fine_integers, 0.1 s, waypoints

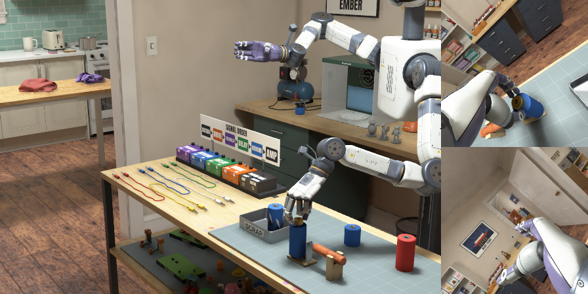R 599 -116 568, 50 87 7, 85 -50 14, 96, tips 15 -12 123, 21 106 124, 4 106 125, -13 107 122, -28 104 102. L 537 448 139, 1 -1 -100, -86 -51 0, 34, tips 15 -22 124, 24 -71 125, 6 -71 125, -10 -40 66, -22 -39 58. Base. Camera 884 2024 827, -7 -96 -28, -100 8 -1
59949,-11639,56758,-14799,-10020,-17263,9600,1494,-1202,12307,2112,10564,12424,394,10632,12533,-1255,10667,12163,-2813,10436,10223,53650,44826,13889,27287,-15541,155,3371,1540,-2246,12386,2383,-7143,12516,617,-7091,12498,-1014,-3992,6576,-2164,-3934,5778,0,0,0

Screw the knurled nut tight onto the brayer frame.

60019,-11635,56753,-14798,-10017,-17262,9600,1492,-1201,12307,2112,10562,12425,393,10631,12533,-1256,10666,12164,-2814,10435,10224,53714,44686,13820,31114,-4502,53,2439,1549,-2720,12385,2384,-6559,12516,616,-6512,12500,-1043,-3998,6608,-2067,-3865,5940,-13,10,-4
